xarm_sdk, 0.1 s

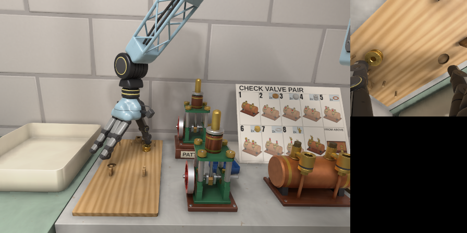R 544 673 49, -5 2 -100, -94 34 5, 152, tips 0 -93 176, 30 125 157, 0 90 178, -30 122 159. Base. Camera -63 310 376, 91 29 -29, 32 -95 4
arm.set_servo_cartesian([543.6, 672.8, 49.0, 177.1, 0.3, -109.7])
arm.set_gripper_position(850)
arm.move_thumb(0.0, -92.7, 176.2)
arm.move_index(30.3, 124.7, 157.0)
arm.move_middle(0.0, 90.4, 178.1)
arm.move_ring(-30.3, 122.2, 159.3)
base.move(0.0, 0.0, 0.0)

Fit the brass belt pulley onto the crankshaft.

arm.set_servo_cartesian([543.7, 673.1, 49.6, 177.0, 0.3, -109.7])
arm.move_thumb(0.0, -92.4, 176.3)
arm.move_index(30.3, 125.0, 156.7)
arm.move_middle(0.0, 90.1, 178.2)
arm.move_ring(-30.3, 125.5, 156.0)
base.move(-0.1, 0.0, 0.0)
